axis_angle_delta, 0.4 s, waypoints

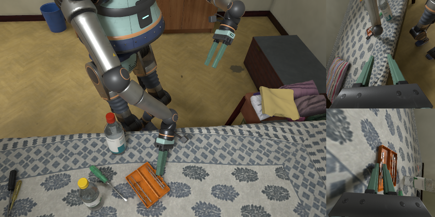R 491 -309 26, 37 -69 -62, -13 -70 71, 10. L 420 87 304, 9 -69 -72, -84 34 -42, 40. Camera 730 -609 896, -39 50 -77, 76 64 3

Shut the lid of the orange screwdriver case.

right position: 0.1 -0.4 0.4; rotation: 0.85 -0.31 0.43 0.1
left position: 0.1 0.0 0.0; rotation: 0.79 -0.61 -0.10 0.3
